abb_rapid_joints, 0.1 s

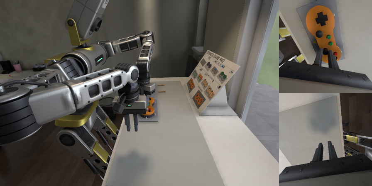R joints 112 79 -110 138 -86 88 -31, 292 -277 122, 0 0 -100, -100 1 0, 17. L joints 102 12 -110 113 -85 70 -23, 322 -6 66, 0 0 -100, 86 -51 0, 18. Torso joints 384. Base. Camera 375 -712 470, -10 90 -43, 99 8 -7
T_ROB_R: MoveAbsJ [111.8,79.0,-109.9,137.7,-86.2,88.0,-31.5], vmax, fine, tool0;
T_ROB_R: g_MoveTo 17.3;
T_ROB_L: MoveAbsJ [102.0,11.8,-109.7,112.7,-85.4,69.7,-22.6], vmax, fine, tool0;
T_ROB_L: g_MoveTo 17.9;
Set_torso [383.9];
Set_base [0.0,0.0,0.0];

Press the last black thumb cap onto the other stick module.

T_ROB_R: MoveAbsJ [111.8,79.0,-109.9,137.7,-86.1,88.0,-31.5], vmax, fine, tool0;
T_ROB_L: MoveAbsJ [101.8,11.8,-109.9,112.7,-85.7,69.5,-22.5], vmax, fine, tool0;
T_ROB_L: g_MoveTo 0.0;
Set_base [0.1,0.0,0.0];
